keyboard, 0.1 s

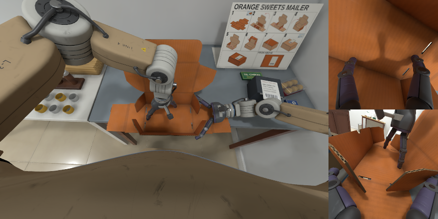R 120 503 221, -97 25 -3, -9 -22 97, 126, tips 0 -101 126, 0 110 121. L -12 523 250, -2 100 6, -90 0 -44, 126, tips 0 76 146, 0 -74 147. Base. Head 3 63. Camera 1338, 0 89 45, 100 0 0

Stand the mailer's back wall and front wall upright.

R> a3 r1 k1 e1 L> x8
